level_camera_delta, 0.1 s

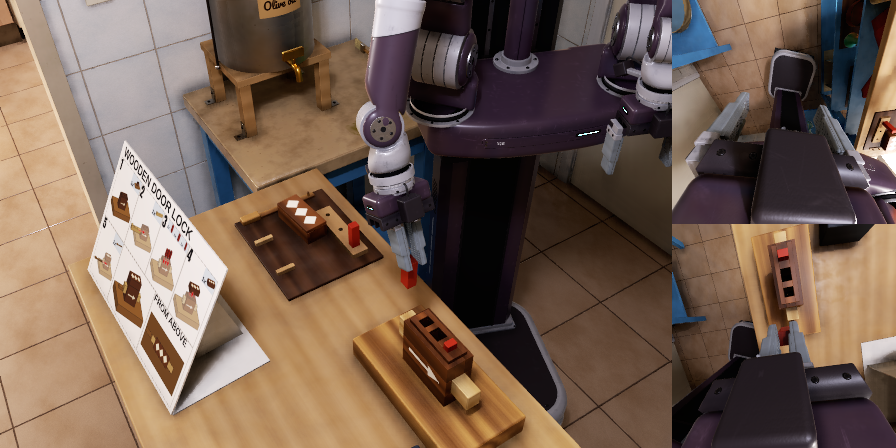R 84 782 768, 21 91 -35, -86 0 -51, 17. L 482 737 941, 0 100 0, -99 0 -15, 94. Base. Camera 1012, -3 67 74, 100 5 0

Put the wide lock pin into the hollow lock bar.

R522491446499500499483 L500500500500500500500 B500500500
